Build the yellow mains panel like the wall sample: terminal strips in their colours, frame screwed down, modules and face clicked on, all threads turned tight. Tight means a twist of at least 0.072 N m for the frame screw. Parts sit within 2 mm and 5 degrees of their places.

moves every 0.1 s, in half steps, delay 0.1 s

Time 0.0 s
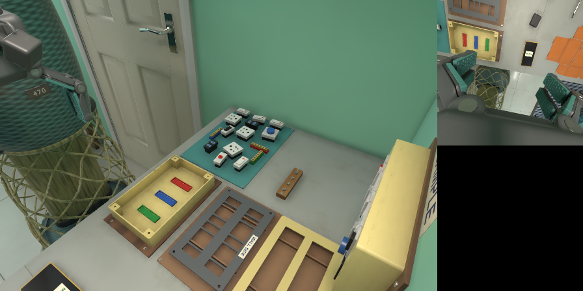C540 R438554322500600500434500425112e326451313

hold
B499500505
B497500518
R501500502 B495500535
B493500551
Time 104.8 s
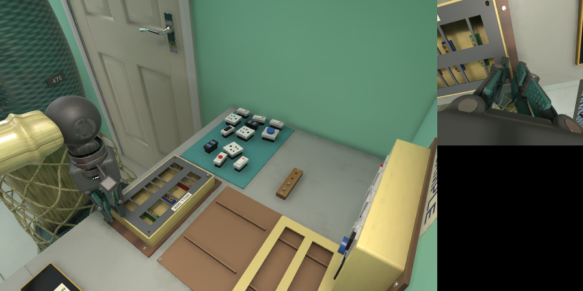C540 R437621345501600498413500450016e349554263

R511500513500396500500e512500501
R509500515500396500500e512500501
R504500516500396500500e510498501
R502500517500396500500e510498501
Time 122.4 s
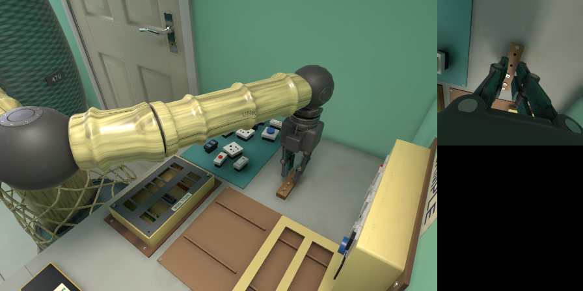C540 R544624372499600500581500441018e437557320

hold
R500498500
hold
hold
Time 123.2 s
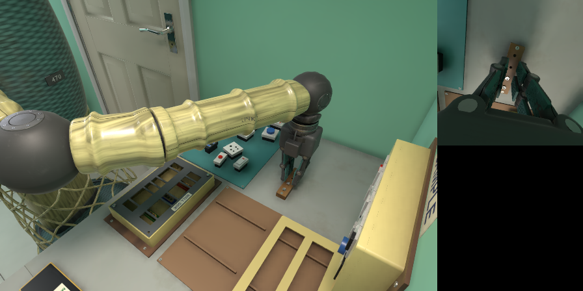C540 R545627372500600500581500441018e436559320

hold
hold
R500502500500500500491
R500502500500500500482
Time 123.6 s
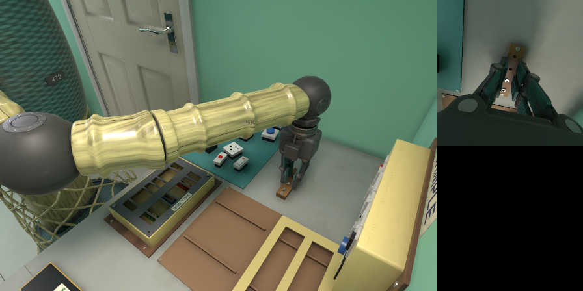C540 R545629372500600500581500441018e436560320

hold
R500500500
hold
hold
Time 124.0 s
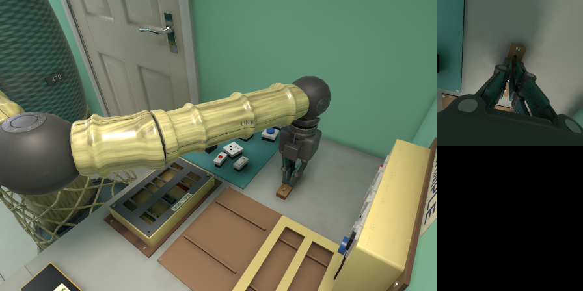C540 R544629372500600500581500441008e436560320

R500486500
R500466500e501488498
R496446499e496480493
R488436497500496500500e491470485
R472438489500480500500e479464470
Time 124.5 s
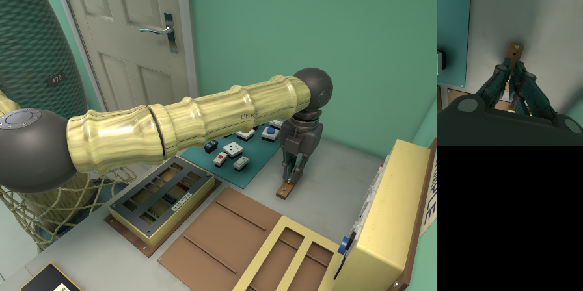C540 R544625372500600500581500441008e436557319

R448454478499460502500e465478452
R425472462499442502500e446484430
R408492456501430502500e430494418
R400498454501424502500e423500416
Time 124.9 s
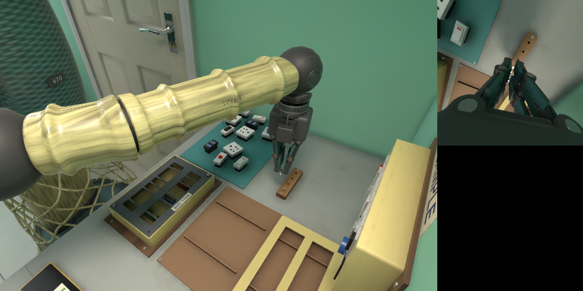C540 R534613367501600499593499464008e428551309

R400502454501424502500e421502422
R400502454499424502500e422504428
R400502454499424502500e417506431
R400502454499424502500e417502437
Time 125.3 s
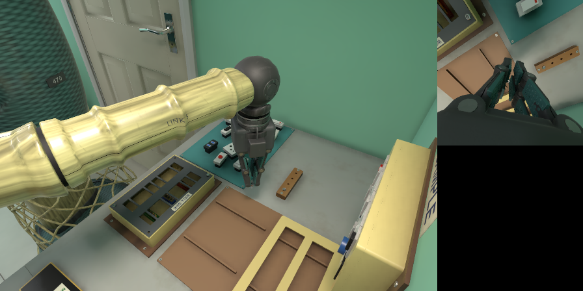C540 R513612357501600500598499520008e411551292

R400502455501424502500e414502441
R400500455501424502500
R400500454499424502500e410498450
R400502454499424502500e407506453
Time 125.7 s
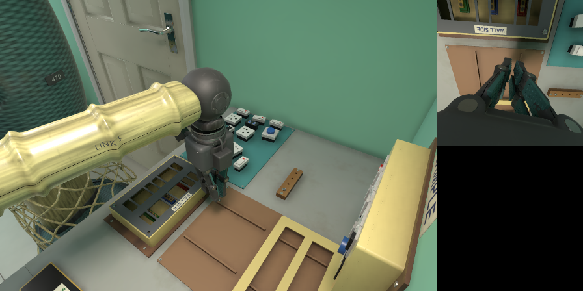C540 R494612348501600500577499564008e392551278

R400502454501424504500e404506456
R400498454501424502500e402498462
R402502456499426502500e399502466
R406504457499428502500e398502470
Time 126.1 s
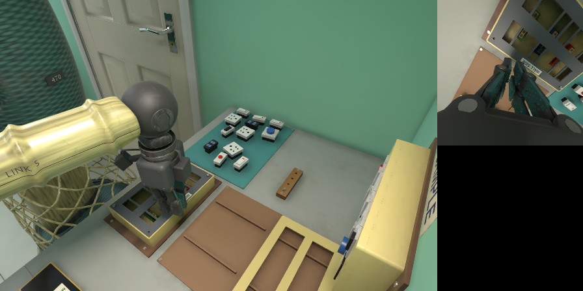C540 R470612337501600500524500597008e371552269

R417510462499434502500e409508476
R448520476499460502500e443508487
R481530493499486502500
R498524499
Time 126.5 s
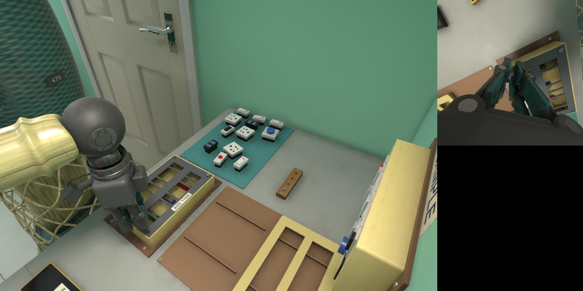C540 R453614329501600500480500598008e352553264

hold
hold
R499498502
hold
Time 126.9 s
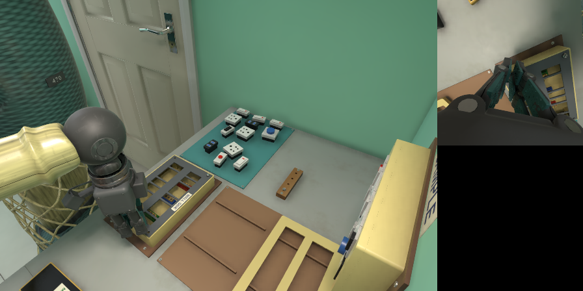C540 R453617329500600500479500598008e352554264

hold
hold
R501498502
hold
hold
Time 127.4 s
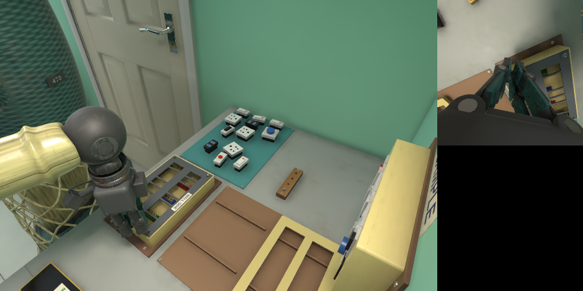C540 R453617329500600500479500598008e352553264

hold
R504502501
R508506502
R506510502
R504514501
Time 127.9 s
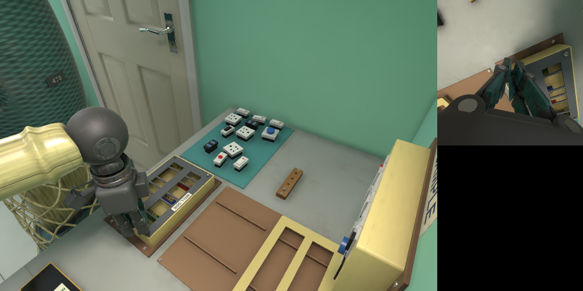C540 R454618329500600500479500598008e353554264

R502516501
R500514500
R500508500
hold
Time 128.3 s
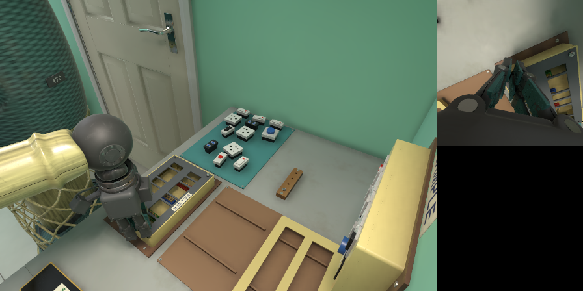C540 R454621329500600500479500598008e354554264

hold
R501502504500524500500e502504501
R500502508500552500500
R501502513500576500500e506508502
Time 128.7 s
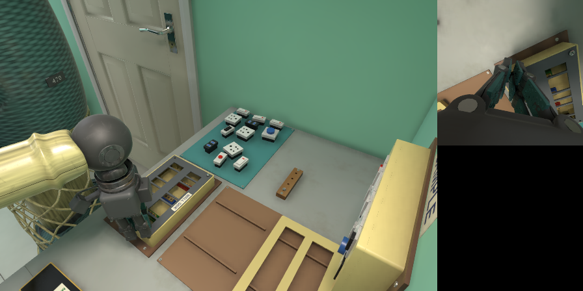C540 R454621330500600500486500599008e354555264

R504502516500592500500e512508503
R507502514500600500500e515506504
R509502513500600500500e515506504
R512502511501600498500e514504504
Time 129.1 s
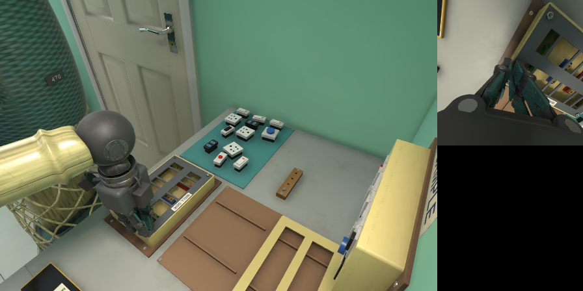C540 R455621333500600500548500588008e356555265

R514502510501600498500e515498504
R514502508500600500500e517502505
R515502504500602500500e514506504
R516502502501604498500e510504503
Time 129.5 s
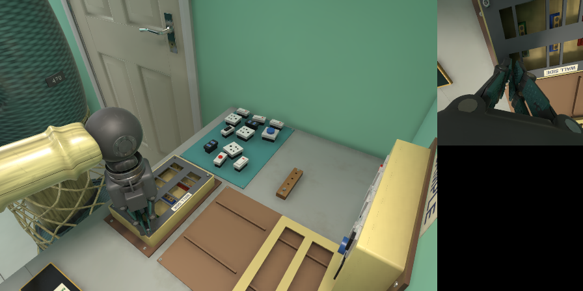C540 R457621335499600500595501532008e360556265

R517502498501604498500e508506502
R516502496500604500500e510502503
R515502491498604499500e508500502
R513502489498608499500e504506501
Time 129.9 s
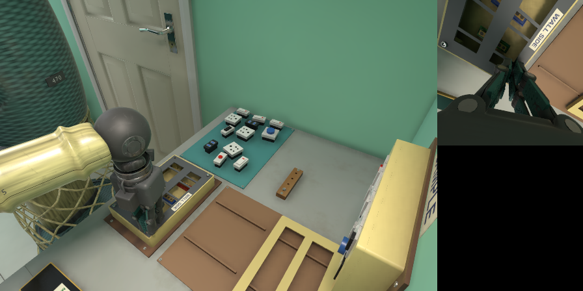C540 R461621335499600500590501457008e362557266

R510502486499608498500e496508499
R506502485499608498500e494502498
R504502485498610499500e496500499
R500502484500608500500e490502497
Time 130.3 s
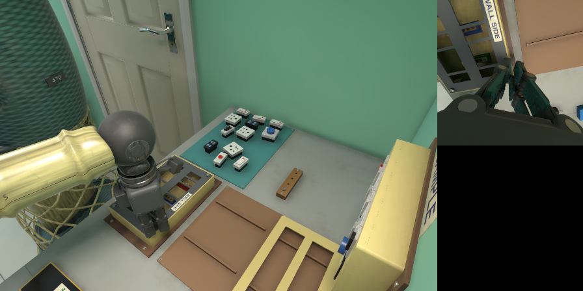C540 R463621332500600500531500405008e362557266

R498502485500606500500e488504497
R493502486498604499500e486506496
R491502487498604499500e485504496
R488502489498606499500e485500496
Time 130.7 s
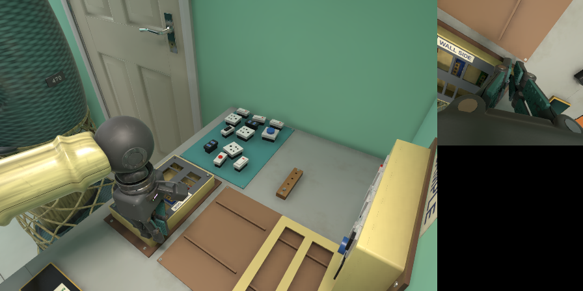C540 R463621329500600501463500407008e360558266

R486502492500604500500e483500495
R485502494500604500500e483500495
R484502498499602502500e485506496
R484502500499600502500e486504496
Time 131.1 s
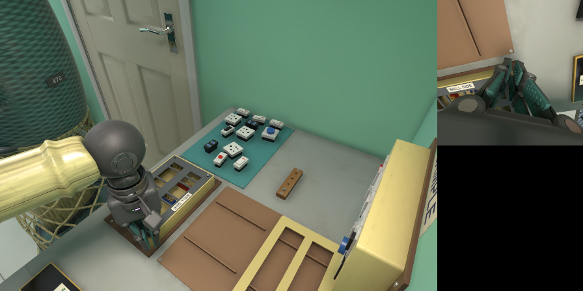C540 R460621326501600500405501469008e356558265

R485502502499590502500e488500497
R489502503499576502500e492504498
R493502504500552500500
hold
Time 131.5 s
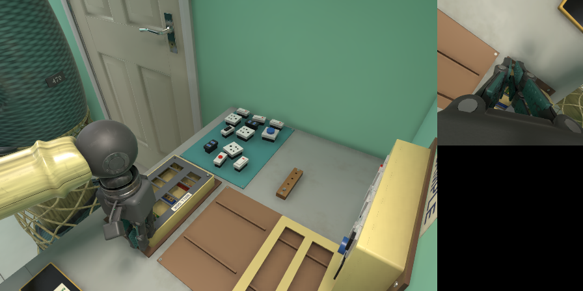C540 R457621326500600500404500529008e354559264

hold
hold
R504502501498476501510
R508500500495448503508
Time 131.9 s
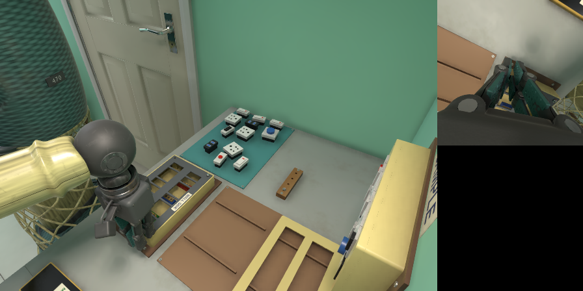C540 R457621326500600500410500544008e354559264

R513498499495422503500e514498502
R514496502498404501500e512500503
R515496504500396500500e512498503
R517496506500396500500e512496503
